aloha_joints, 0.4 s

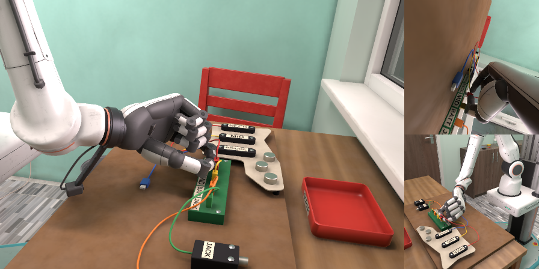R joints 19 21 140 -43 -78 -36, 607 28 819, 94 2 -35, 0 100 4, 0, tips 24 50 155, 26 79 157, 9 64 89, -15 61 79, -32 59 71. Torso joints 397. Base. Camera 645 -515 1106, -12 91 -40, 99 15 6
[0.339, 0.365, 2.447, -0.743, -1.366, -0.625, 0.00, 0.024, 0.050, 0.155, 0.026, 0.079, 0.157, 0.009, 0.064, 0.089, -0.015, 0.061, 0.079, -0.032, 0.059, 0.071, 0.397, 0.000, 0.000, 0.000]

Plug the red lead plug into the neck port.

[0.341, 0.373, 2.443, -0.751, -1.371, -0.624, 0.00, 0.026, 0.064, 0.149, 0.028, 0.066, 0.150, 0.009, 0.064, 0.089, -0.014, 0.061, 0.079, -0.031, 0.059, 0.072, 0.396, 0.000, 0.000, 0.000]
